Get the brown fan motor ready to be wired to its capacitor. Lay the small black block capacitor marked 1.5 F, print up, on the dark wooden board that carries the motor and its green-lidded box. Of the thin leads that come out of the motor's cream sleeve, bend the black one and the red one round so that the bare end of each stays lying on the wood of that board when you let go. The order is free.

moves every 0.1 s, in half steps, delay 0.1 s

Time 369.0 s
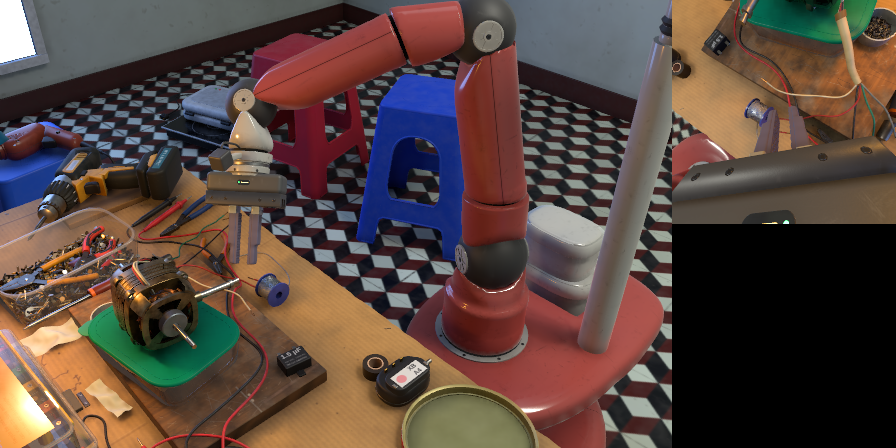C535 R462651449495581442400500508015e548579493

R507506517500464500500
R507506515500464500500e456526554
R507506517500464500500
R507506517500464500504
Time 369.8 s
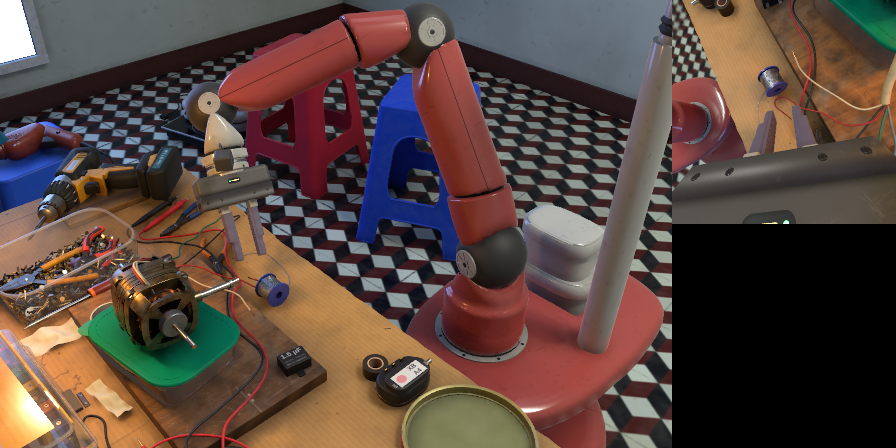C535 R464653456525581447410500457024e531589513

hold
hold
hold
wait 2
R504498497
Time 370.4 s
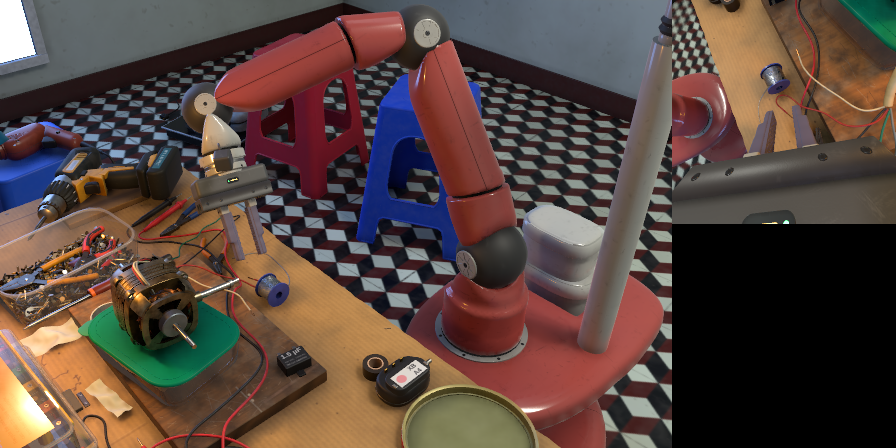C535 R465653457527581447411500455024e530589513

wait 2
R502498500
hold
R504500499500500500497
R505510495500498500500
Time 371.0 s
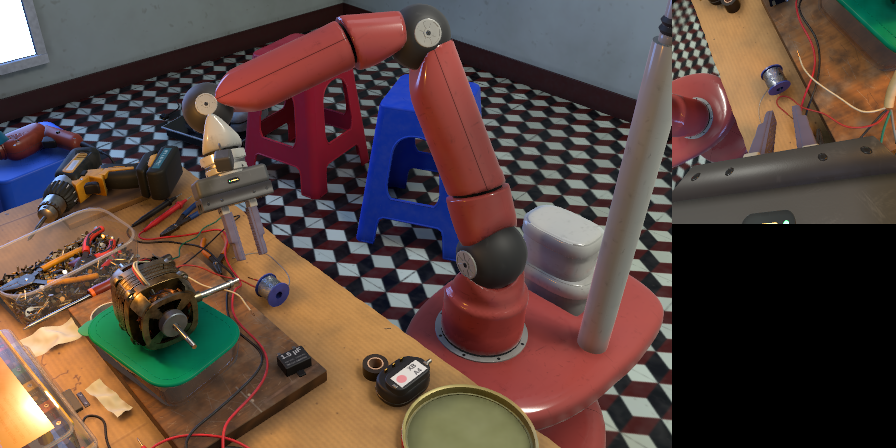C535 R465653456527581447411500455024e531589513

R509522491500496500497
R510528488500496500500
R511528490500496500500e493506507
R507522493e493506509
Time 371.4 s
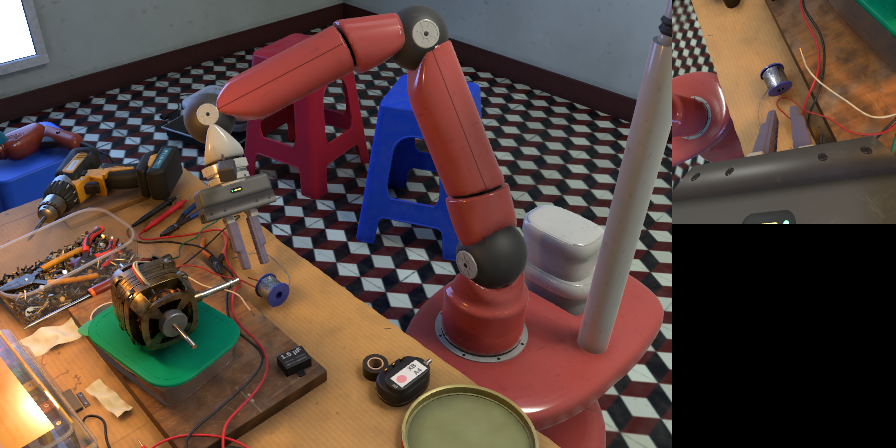C535 R466657455528580448412500453018e530590513

R505516495e495504505
R504512497e496502503
R502512498e496504503
R502508498
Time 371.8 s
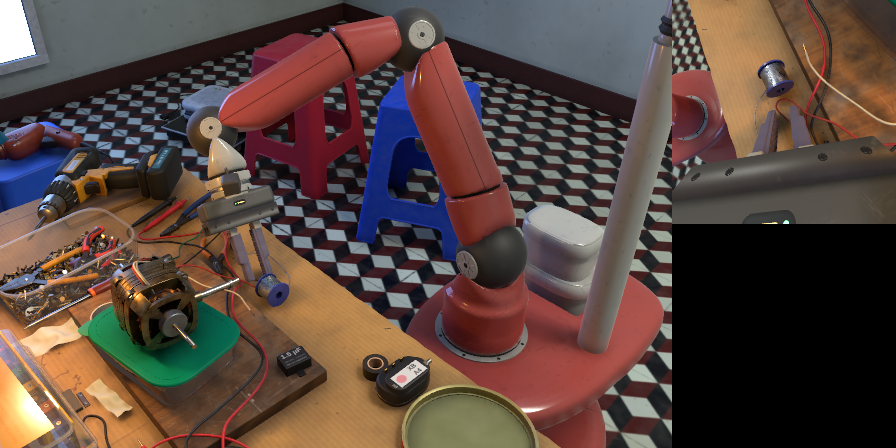C535 R467662453529580448412500452018e528591515

hold
R502504500500500500482
hold
hold
